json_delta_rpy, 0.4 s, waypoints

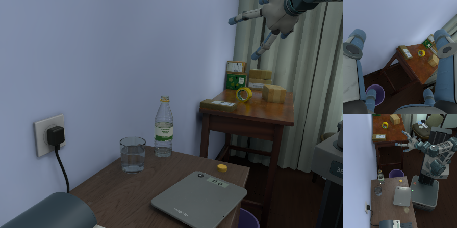R 151 -331 445, -46 -82 -33, -83 53 -18, 160, tips 0 -93 158, 93 0 158, 0 93 158, -93 0 158. Camera 962 142 404, -66 -70 -28, -74 67 4

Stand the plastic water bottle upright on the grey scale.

{"arm": {"position": {"x": 7.9, "y": -4.9, "z": -5.4}, "rotation": {"roll": 1.4, "pitch": -1.2, "yaw": 0.5}, "grip": 0.90, "thumb": {"thumb_x": 0.0, "thumb_y": 12.0, "thumb_z": 0.0}, "index": {"index_x": -12.0, "index_y": 0.0, "index_z": 0.0}, "middle": {"middle_x": 0.0, "middle_y": -12.0, "middle_z": 0.0}, "ring": {"ring_x": 12.0, "ring_y": 0.0, "ring_z": 0.0}}}
